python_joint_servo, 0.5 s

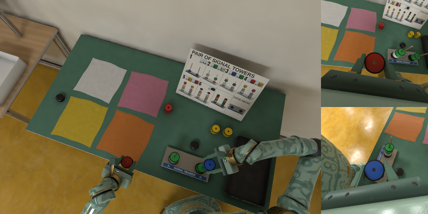R joints 105 53 -75 135 128 -71 13, 366 -64 1056, 2 65 -76, 100 -2 1, 49. L joints 105 80 -73 127 119 -77 31, 478 264 1075, 51 -43 -75, -65 -76 0, 49. Torso joints 252. Base. Camera 342 155 2005, 34 -10 -94, -28 -96 0
right.servo_j([1.841, 0.933, -1.308, 2.352, 2.235, -1.245, 0.234])
right.gripper.move(0.049)
left.servo_j([1.834, 1.396, -1.266, 2.224, 2.070, -1.336, 0.545])
left.gripper.move(0.049)
torso.move(0.252)
base.move(0.000, 0.000, 0.000)

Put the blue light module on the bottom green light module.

right.servo_j([1.799, 0.937, -1.324, 2.364, 2.179, -1.223, 0.222])
right.gripper.move(0.043)
left.gripper.move(0.044)
